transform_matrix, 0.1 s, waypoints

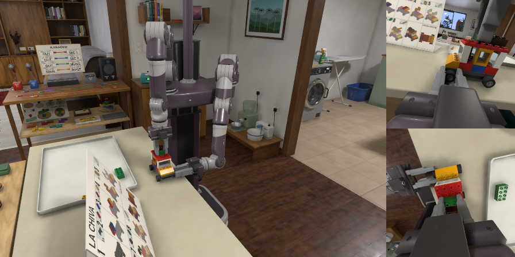R 268 -305 114, 1 0 -100, -3 -100 0, 30. L 326 -260 22, -1 -100 1, -100 1 -1, 27. Base. Camera 1192 -638 662, -80 43 -41, 47 88 1
right matrix: 1.000 -0.029 0.005 0.268 -0.029 -1.000 -0.001 -0.305 0.005 0.001 -1.000 0.114; gripper: 0.030
left matrix: -0.008 -1.000 -0.014 0.326 0.007 0.014 -1.000 -0.260 1.000 -0.008 0.007 0.022; gripper: 0.027
base: 0.000 0.000 0.000

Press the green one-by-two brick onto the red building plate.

right matrix: 1.000 -0.030 0.001 0.269 -0.030 -1.000 -0.001 -0.304 0.001 0.001 -1.000 0.114; gripper: 0.040
left matrix: -0.011 -1.000 -0.006 0.326 0.004 0.006 -1.000 -0.259 1.000 -0.011 0.004 0.022; gripper: 0.000
base: 0.000 0.000 0.001
